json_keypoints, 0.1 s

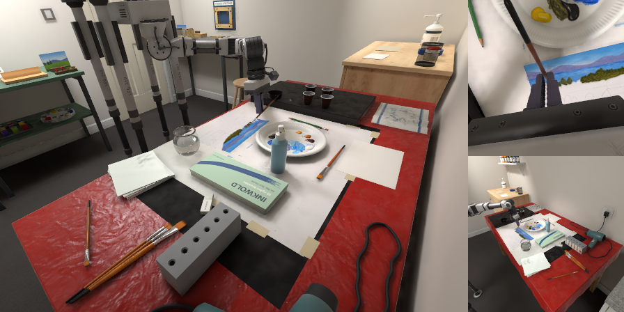R 770 49 65, 15 -1 -99, 8 -100 2, 5. Base. Camera 1240 -641 417, -55 61 -56, 76 64 -4
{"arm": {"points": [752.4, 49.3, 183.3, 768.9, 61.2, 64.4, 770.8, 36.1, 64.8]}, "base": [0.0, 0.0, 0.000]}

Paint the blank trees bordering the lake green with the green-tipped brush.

{"arm": {"points": [745.0, 49.5, 191.3, 762.0, 58.9, 72.4, 763.6, 39.0, 72.7]}, "base": [0.2, 0.0, 0.000]}
